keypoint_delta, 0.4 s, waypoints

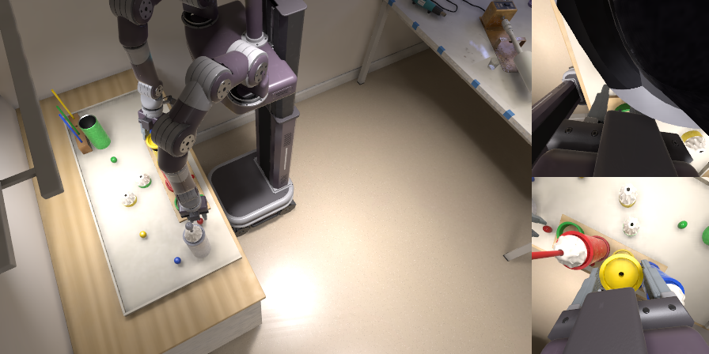R -401 1097 736, -14 95 -28, -90 0 44, 72. L -247 1237 490, 0 100 1, -98 1 -21, 39. Base. Camera 2101, 0 88 47, 100 0 0

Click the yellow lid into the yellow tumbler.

R504520504490501504508501496 L501530500
